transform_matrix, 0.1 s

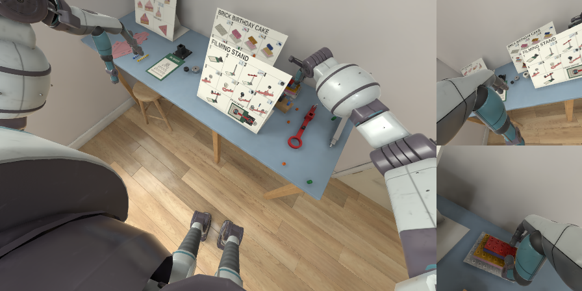R 929 -194 60, 4 8 -100, 94 -35 1, 12, tips 24 35 134, 26 79 135, 9 56 80. L 493 449 347, 0 0 -100, -100 0 0, 119, tips 21 14 152, 30 -130 154, 6 -130 154. Base. Camera 162 19 679, 39 13 -91, 31 -95 0
right matrix: 0.344 0.938 0.035 0.929 0.935 -0.346 0.081 -0.194 0.088 0.005 -0.996 0.060; gripper: 0.012; thumb: 0.024 0.035 0.134; index: 0.026 0.079 0.135; middle: 0.009 0.056 0.080
left matrix: 0.000 -1.000 0.000 0.493 -1.000 0.000 0.000 0.449 0.000 0.000 -1.000 0.347; gripper: 0.119; thumb: 0.021 0.014 0.152; index: 0.030 -0.130 0.154; middle: 0.006 -0.130 0.154
base: 0.000 0.000 0.000

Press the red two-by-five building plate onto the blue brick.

right matrix: 0.344 0.938 0.035 0.929 0.935 -0.346 0.080 -0.194 0.087 0.005 -0.996 0.054; gripper: 0.000; thumb: 0.025 0.045 0.130; index: 0.027 0.070 0.132
left matrix: 0.000 -1.000 -0.002 0.493 -1.000 0.000 -0.001 0.449 0.001 0.002 -1.000 0.347
